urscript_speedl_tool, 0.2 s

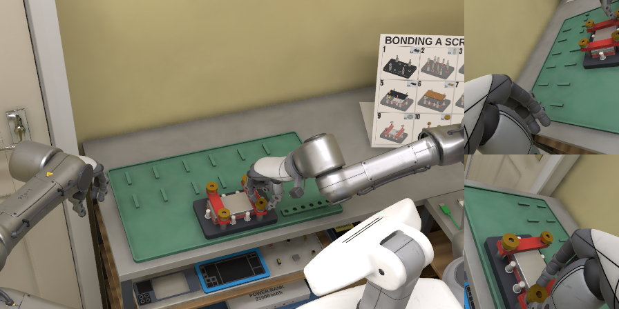R 123 1118 1009, -2 100 1, -84 -3 54, 10, tips 16 32 134, 17 69 135, 7 48 68, -11 47 60. L -248 1051 929, 0 100 0, -43 0 -90, 36, tips 14 -25 135, 26 -77 135, 7 -77 135, -11 -43 71. Base. Camera 2049, 3 69 72, 100 -5 0

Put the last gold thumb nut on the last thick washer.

speedl(in_tool([-0.002, -0.001, 0.004, 0.00, 0.00, 0.00]), a=5) # right
rq_move(255) # right
set_thumb([0.000, 0.000, 0.000]) # right
set_index([0.000, 0.000, 0.000]) # right
set_middle([0.000, 0.000, 0.000]) # right
set_ring([0.000, 0.000, 0.000]) # right
speedl(in_tool([0.000, 0.000, 0.000, 0.00, 0.00, 0.00]), a=5) # left
rq_move(167) # left
set_thumb([0.000, 0.000, 0.000]) # left
set_index([0.000, 0.000, 0.000]) # left
set_middle([0.000, 0.000, 0.000]) # left
set_ring([0.000, 0.000, 0.000]) # left
set_base([0.000, 0.000, 0.00])
